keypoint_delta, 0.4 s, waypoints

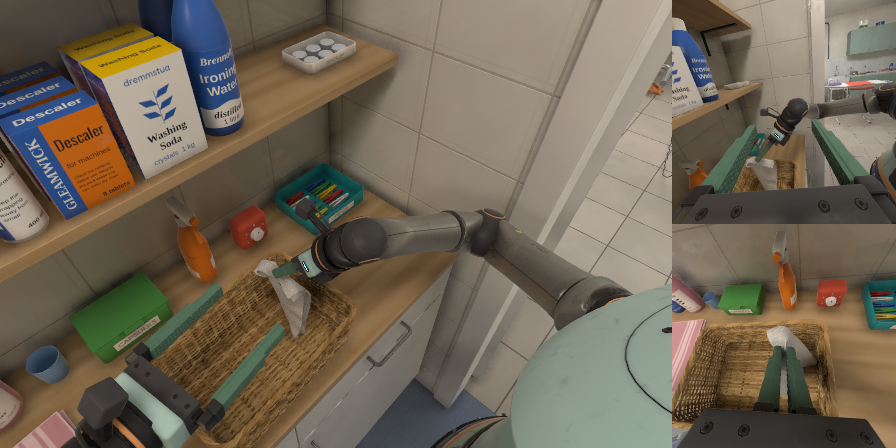R -102 622 467, -62 72 31, 64 23 73, 7. L -107 411 246, 54 7 84, 84 4 -55, 80. Camera 1725, 0 73 68, 100 1 0

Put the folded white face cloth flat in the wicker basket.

R416597456522527433514532425 L500500500
